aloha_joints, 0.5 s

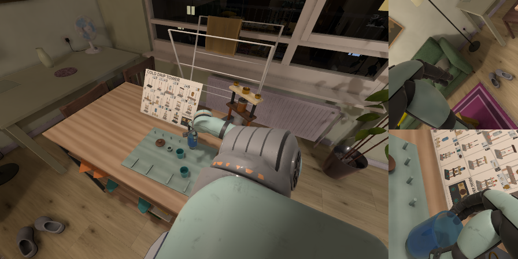R joints -25 43 16 112 43 -78 69, 278 -547 105, 0 0 -100, 70 -71 0, 48, tips 13 8 104, 20 69 105, 5 68 105. L joints 81 86 -47 106 118 -103 73, 461 318 527, 0 0 -100, -100 0 0, 81, tips 13 10 103, 18 -89 104, 3 -90 105. Torso joints 425. Base. Head -63 46. Camera 30 -72 699, 31 -62 -72, -89 -46 0
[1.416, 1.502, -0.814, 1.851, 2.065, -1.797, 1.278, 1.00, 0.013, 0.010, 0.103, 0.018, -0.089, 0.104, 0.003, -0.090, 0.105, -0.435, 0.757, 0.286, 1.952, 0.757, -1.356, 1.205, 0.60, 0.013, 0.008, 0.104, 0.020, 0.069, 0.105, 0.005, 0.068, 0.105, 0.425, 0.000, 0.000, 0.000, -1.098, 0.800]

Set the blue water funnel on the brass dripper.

[1.416, 1.503, -0.814, 1.852, 2.065, -1.797, 1.278, 1.00, 0.013, 0.010, 0.103, 0.018, -0.089, 0.104, 0.003, -0.090, 0.105, -0.543, 0.928, 0.576, 2.098, 1.135, -1.579, 1.245, 0.42, 0.013, 0.019, 0.104, 0.019, 0.063, 0.104, 0.005, 0.062, 0.104, 0.425, 0.000, 0.000, 0.000, -1.096, 0.799]
